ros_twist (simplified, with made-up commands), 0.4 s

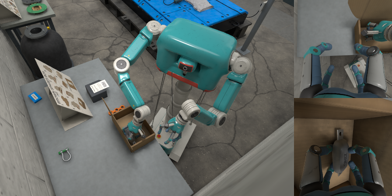R 561 -112 877, 36 -17 -92, 27 -92 28, 50, tips 0 -34 122, 25 0 121, 0 29 121, -31 0 121. L 519 100 1038, 43 -24 -87, 21 -91 36, 73, tips 0 43 123, 44 0 123, 0 -43 123, -43 0 123. Base. Camera 965 198 1953, -53 -28 -80, -52 85 5

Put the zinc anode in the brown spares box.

right_twist: {linear: {x: -0.011, y: 0.005, z: 0.006}, angular: {x: 0.00, y: 0.00, z: 0.00}}
right_gripper: {position: 0.060}
right_thumb: {thumb_x: 0.000, thumb_y: -0.005, thumb_z: 0.000}
right_index: {index_x: 0.007, index_y: 0.000, index_z: 0.002}
right_middle: {middle_x: 0.000, middle_y: 0.008, middle_z: 0.001}
right_ring: {ring_x: -0.008, ring_y: 0.000, ring_z: 0.001}
left_twist: {linear: {x: 0.000, y: 0.000, z: 0.000}, angular: {x: 0.00, y: 0.00, z: 0.00}}
left_gripper: {position: 0.073}
left_thumb: {thumb_x: 0.000, thumb_y: 0.000, thumb_z: 0.000}
left_index: {index_x: 0.000, index_y: 0.000, index_z: 0.000}
left_middle: {middle_x: 0.000, middle_y: 0.000, middle_z: 0.000}
left_ring: {ring_x: 0.000, ring_y: 0.000, ring_z: 0.000}
cmd_vel: {linear: {x: 0.000, y: 0.000}, angular: {z: 0.000}}
